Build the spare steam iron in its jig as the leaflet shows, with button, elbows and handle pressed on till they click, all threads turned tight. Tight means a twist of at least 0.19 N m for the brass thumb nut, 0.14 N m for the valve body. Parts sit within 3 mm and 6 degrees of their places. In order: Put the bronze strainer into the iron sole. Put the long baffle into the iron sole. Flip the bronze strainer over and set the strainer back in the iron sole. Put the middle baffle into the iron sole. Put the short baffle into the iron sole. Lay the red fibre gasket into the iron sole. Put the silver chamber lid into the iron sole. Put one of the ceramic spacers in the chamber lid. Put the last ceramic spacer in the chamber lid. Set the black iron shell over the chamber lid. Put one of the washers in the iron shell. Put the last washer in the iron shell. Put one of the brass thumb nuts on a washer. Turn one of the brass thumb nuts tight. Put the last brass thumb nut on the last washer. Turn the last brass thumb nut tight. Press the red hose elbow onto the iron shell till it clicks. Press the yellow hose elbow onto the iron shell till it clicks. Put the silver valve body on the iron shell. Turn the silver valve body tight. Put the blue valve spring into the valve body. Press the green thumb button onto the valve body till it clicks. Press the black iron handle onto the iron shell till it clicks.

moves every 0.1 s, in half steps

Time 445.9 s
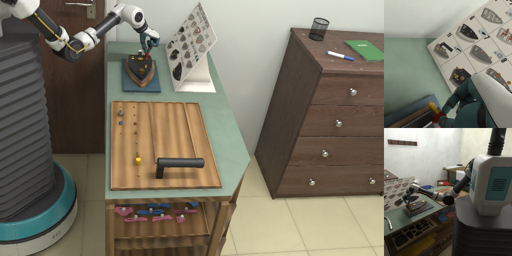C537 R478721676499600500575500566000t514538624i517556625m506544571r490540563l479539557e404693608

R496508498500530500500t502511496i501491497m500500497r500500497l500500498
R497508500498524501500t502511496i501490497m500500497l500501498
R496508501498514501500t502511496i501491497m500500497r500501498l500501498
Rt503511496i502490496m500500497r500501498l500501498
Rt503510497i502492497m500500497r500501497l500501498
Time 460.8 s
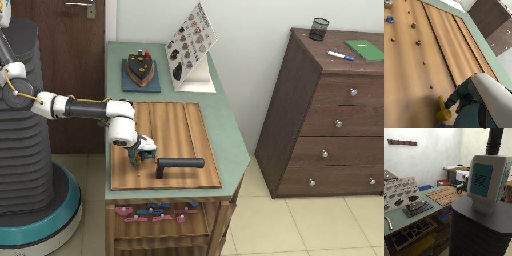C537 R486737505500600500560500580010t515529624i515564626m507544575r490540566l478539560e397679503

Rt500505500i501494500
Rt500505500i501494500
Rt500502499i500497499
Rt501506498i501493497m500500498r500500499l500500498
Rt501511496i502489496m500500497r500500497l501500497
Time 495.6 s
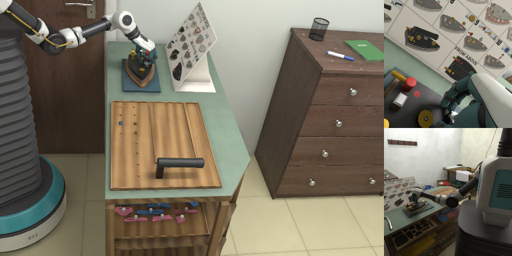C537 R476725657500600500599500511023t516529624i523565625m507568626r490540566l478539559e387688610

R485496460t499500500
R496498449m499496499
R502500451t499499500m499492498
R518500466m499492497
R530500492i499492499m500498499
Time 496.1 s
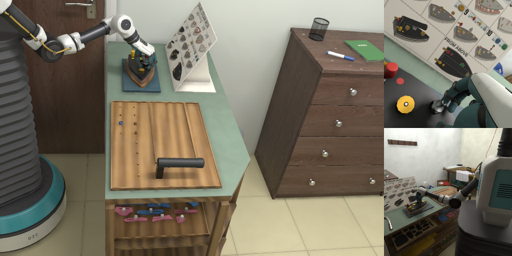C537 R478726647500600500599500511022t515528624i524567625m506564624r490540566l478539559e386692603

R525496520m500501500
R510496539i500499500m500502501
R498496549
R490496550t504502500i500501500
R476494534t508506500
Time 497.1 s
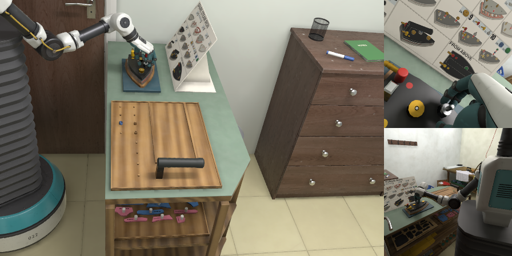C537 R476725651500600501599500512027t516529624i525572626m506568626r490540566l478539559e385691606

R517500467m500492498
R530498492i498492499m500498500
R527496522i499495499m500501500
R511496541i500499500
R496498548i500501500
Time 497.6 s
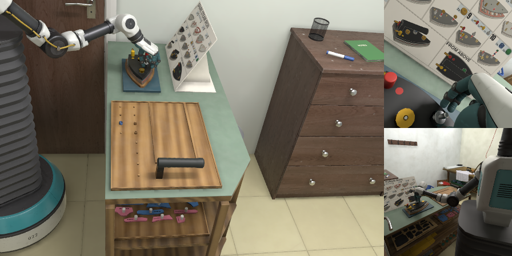C537 R481726652499600500599501511025t510525625i524564625m507565625r490540566l478539559e389688606

R489494549
R475494532t507506499
R465496506t506508499
R469500476t501502500
R485496460
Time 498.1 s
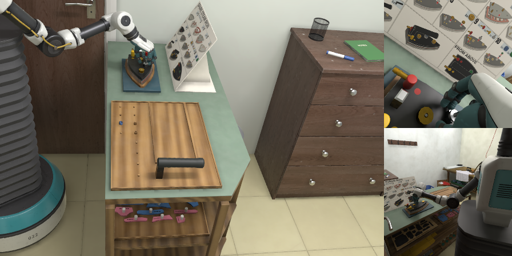C537 R476726655500600501599500512024t516529624i523565625m507571626r490540566l478539559e385689609

R496498449t499499500
R501500449m499493498
R517500467m499492498
R530498492i499492499m499498500
R527494522i499495499m500501500
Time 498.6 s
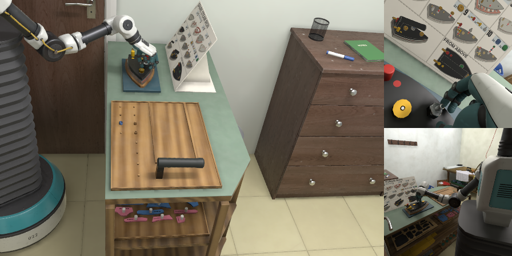C537 R480726648500600500599500511022t516528624i524565625m506564625r490540566l478539559e388691603

R511496535i500499500
R499498530i500501500m500501500
R497496515
Rt506504500
Rt507506500
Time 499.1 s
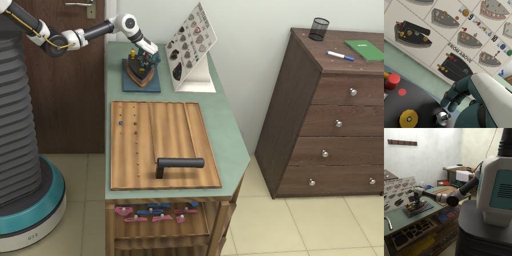C537 R481726652500600500599500511027t511524625i524565625m506566625r490540566l478539559e389688607

Rt507507500
R497494515t508508499
R495496534t509509499
R484496537t509510499
R470496518t507511498
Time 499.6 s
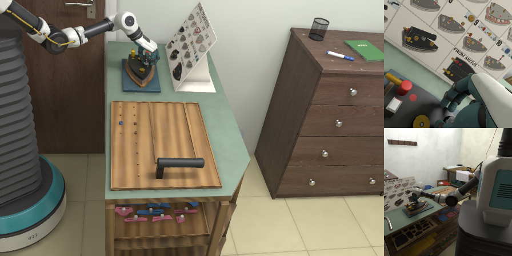C537 R479726657500600500599500511020t519531624i524565625m506566625r490540566l478539559e389687610

R465496490t499501499
R476496468t496496500
R491496452
R500498445t497497501m500494499
R509500458m500491498
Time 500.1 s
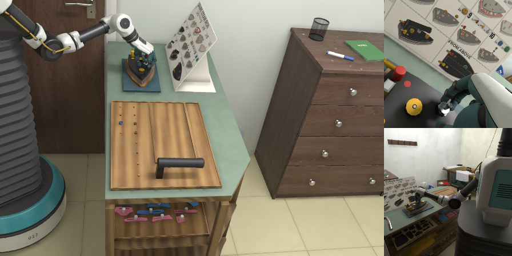C537 R477726649500600501599500511026t515528624i525572626m506567626r490540566l478539559e385692605

R524500479i499493499
R529498509i499492499m500499500
R519496531i500497500m500502501
R502496546i500501500m500502500
R494496552
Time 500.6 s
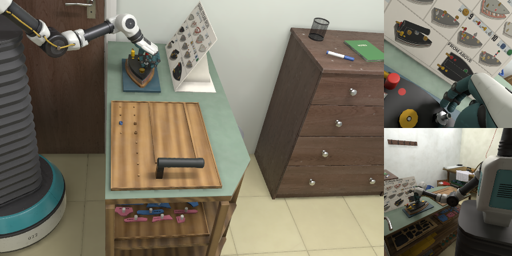C537 R481726653499600500599501511027t510523625i524565625m507565625r490540566l478539559e389688607

R484494543t506504500i500501500
R469494519t507507499
R464498489t503504499
R477498467t500501500
R492498454t499499500
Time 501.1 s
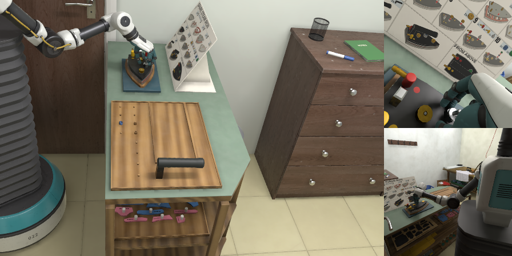C537 R476726654500600501599500512025t516529624i524565625m508572627r490540566l478539559e385690608

R500498445m499494499
R508500457m499492498
R526500478m499495499
R529498509i498493498m500499500
R520494533i499498499m500501500
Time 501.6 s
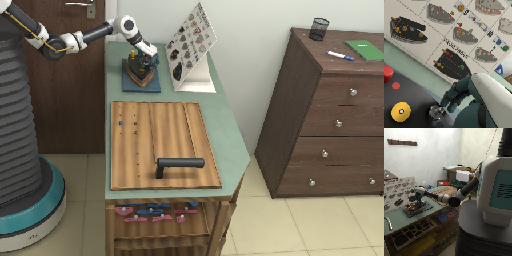C537 R481726649500600500599500511022t515528624i523565625m506564625r490540566l478539559e388690604

R502496546
R493496551m500501500
R483496541t506504500i501501501
R467496520t507508499
R465498490t502504499
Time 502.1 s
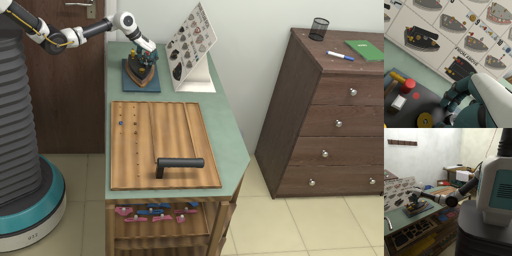C537 R477726657500600500599500511023t516528624i524566626m506566625r490540566l478539559e387687610

R476496468t500501500
R492496454
R500498445
R509500458m499492498
R524500479t499500500i498493498
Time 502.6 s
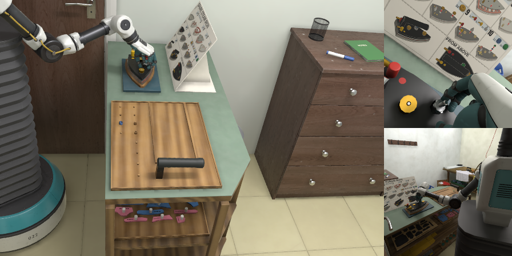C537 R478726648500600500599500511024t516528624i525569626m506565625r490540566l478539559e385692603

R529498509i498493498m500499500
R519496531i499498499m500501500
R504496544
R493496551i500501501
R484494543t506503500
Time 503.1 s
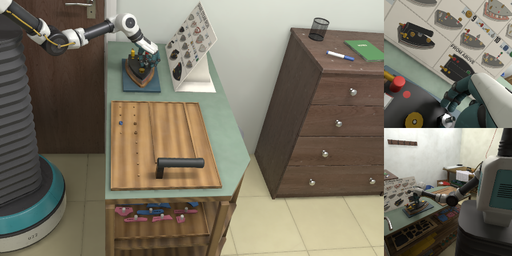C537 R480727655499600500599501511028t510522625i523565625m506565625r490540566l478539559e389687609

R469494522t509508499
R465496490t504505499
R476498468t500501500
R491498452
R500500445m499494499
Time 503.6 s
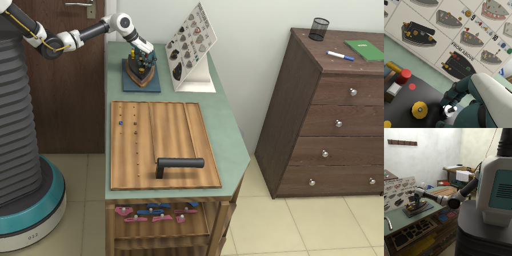C537 R476726652500600501599499512027t516529624i524570627m507571626r490540566l478539559e385691607

R508500457m499492498
R526498478i499493498
R529496509i499493498m500499500
R520496533i500498499m500501500
R504498536
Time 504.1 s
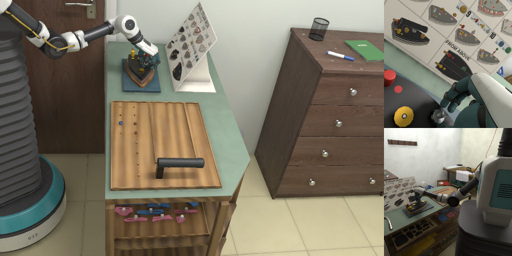C537 R481727650500600500599500511022t513528624i523564625m506565625r490540566l478539559e389689605

Ri500501501
R496496511t507502500
Rt510503500i500501500
Rt511503500
R496496511t512504500
R494496526t514505500
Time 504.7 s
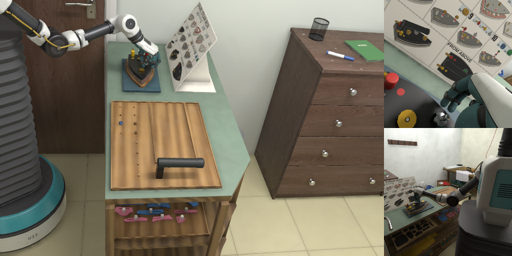C537 R481726651500600499599500511025t508525624i524565625m506565625r490540566l478539559e389688607

R488496542t515505499
R473496539t517507499
R463496516t515510498
R469500479t498501500
R485496458t493497501
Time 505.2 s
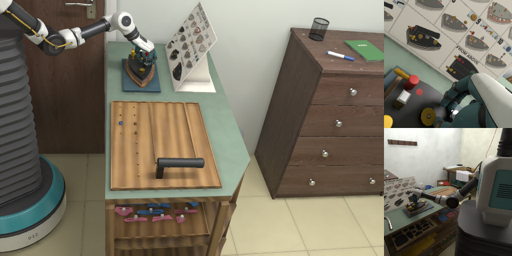C537 R476726657500600500599500512021t523531623i524566625m506569626r490540566l478539559e385689609

R496498446t492497501
R503498448m500492498
R519500463m500491498
R531500484i497493499
R526498518i498494499m499500500
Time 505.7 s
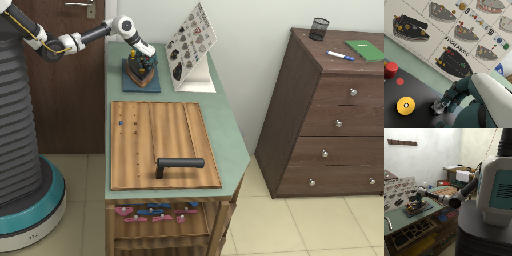C537 R479727648500600500599500511022t515528624i524566625m506563625r490540566l478539559e387691603

R511496541i500498500m500502500
R496498551i501500500
R490496550
R473496536t511503500i500501500
R459496517t518504501
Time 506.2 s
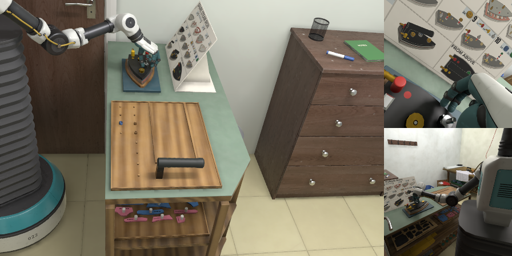C537 R480727656500600500599500511027t507523624i524566625m506565625r490540566l478539559e388687610

R467496486t513506500
R486498462t501501500
R497500447t497500500
R503500445m499492498
R516498463m499492498
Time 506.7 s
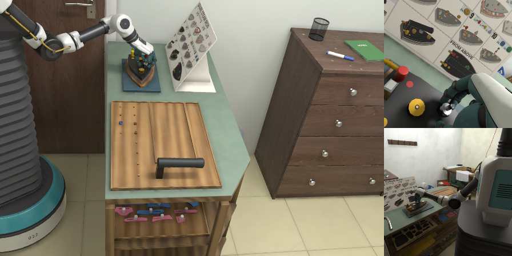C537 R477727650500600501599500512026t516529624i525572626m506567625r490540566l478539559e385692604

R531498490i498493499m500497500
R527496522i499495499m500501500
R511496541i500499500m500502501
R495498549
R489496549
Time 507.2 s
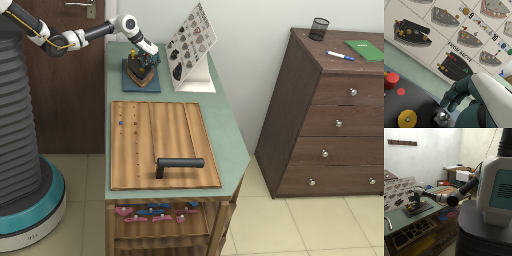C537 R481727652500600499599500511024t506526624i524565625m506566625r490540566l478539559e389688607

R473496536t511502501i500501500
R460496518t518503502
R464498489t515508500m500497499
R477500467t502503500m501490497
R490502451t497500499m500484495
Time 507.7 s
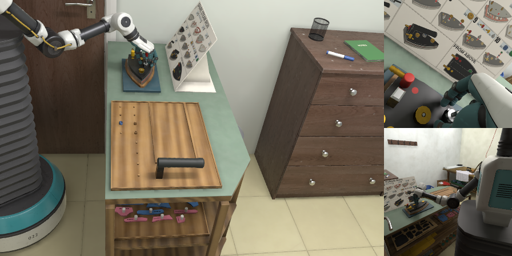C537 R477726654501600500599499511029t519529625i524566625m507580629r490540566l478539560e385690608

R497500447t496499500m499480494
R513502463m499478493
R528500489i499494499m500496499
R516498518t499500500m500504502
R493498532i500499500m500506503
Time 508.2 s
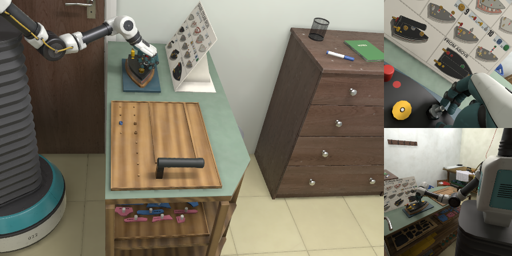C537 R480727649500600500599500511021t515528625i524565625m506562624r490540566l478539560e388690604

R482498528
hold
Rt502500500
R497498500
Rm500501500
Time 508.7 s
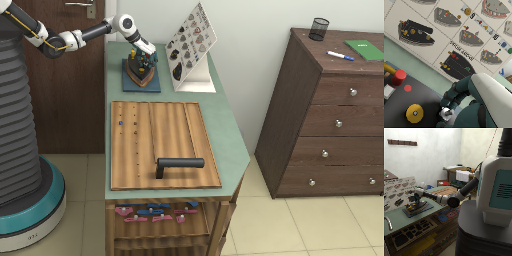C537 R478727652500600500599500511022t514528624i524565625m506565625r490540566l478539560e387690607

Rt501495500i500505500m500506500
Rt501494500m500507500
Rt501494500m500506500
Rt501496500
R497498500500486500500t501497500
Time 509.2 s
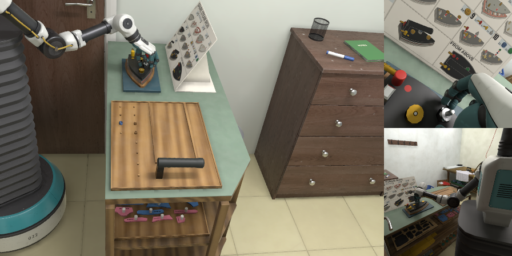C537 R478727652500600500599500511033t515523624i524569625m506571625r490540566l478539560e387690607

R497498500500460500500
R497498497500438500500t500505500i500498500m500499500
R497498497500428500500t500511498i499496499m500496499r500500498l501500498
R499498498502428499500t500516497i499493499m500493498r500500497
R497498500502428499500r500500497l501500497
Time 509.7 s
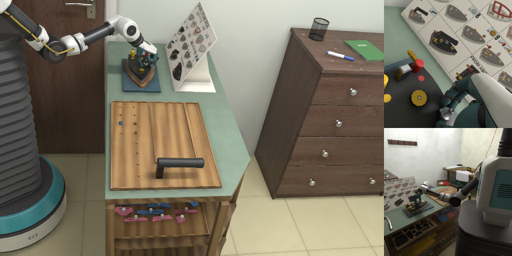C537 R478727652500600500586500551025t516529623i523567625m506569625r490540565l479539558e391691599

R497496500500442500500t499493501i501504501m500502501r500500502l500500502
R500496500500468500500t498490502i501507501r500500502l500500502
Rt498490502
Rt499496501i501504501r500500501
Ri500500501
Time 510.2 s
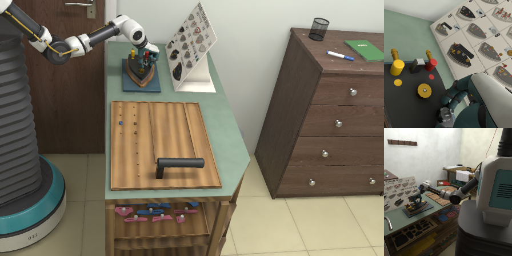C537 R479727652500600500565500576033t515523625i524572626m506570625r490540566l479539559e395690595

Ri500498500
R494498500
R493496501
hold
Rt500499500
hold
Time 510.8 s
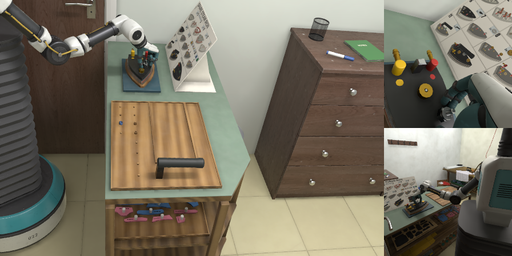C537 R478727652500600500566500576033t514522625i524570626m506570625r490540566l479539559e394690595

hold
Rt501506500i500494500m500495500
hold
Rt500506500i500494500m500495500
Rt500506500i500493500m500495500
Ri500498499m500495500
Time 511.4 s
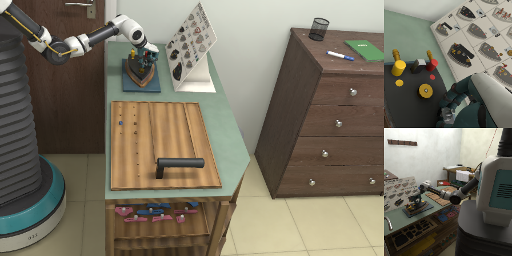C537 R478726652500600500566500575019t515530625i525563626m506563626r490540566l479539559e394690595

Rt500506500m500499500
Rt501509497i499493498m500497498r500501499
Rt502516494i498489497m500493496r500500497l500500497
Rt502516494i498488497m500492496
Rr500500497
Rr500500497l501501498
Rm499493498r500500497l501501498
